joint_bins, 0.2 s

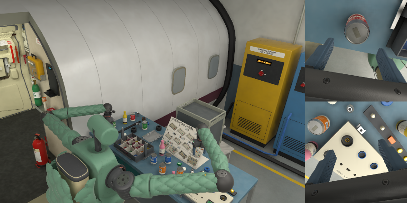R joints 112 54 -105 108 103 -89 -9, 737 -289 241, 0 0 -100, 87 -49 0, 76. L joints 86 94 -85 122 91 -91 29, 536 584 131, 0 0 -100, 1 -100 0, 76. Torso joints 663. Base. Camera -604 -1103 1447, 63 62 -46, 71 -70 3

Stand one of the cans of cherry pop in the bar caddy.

128 128 128 128 128 128 128 176 123 125 125 125 124 135 128 176 128 128 128 128
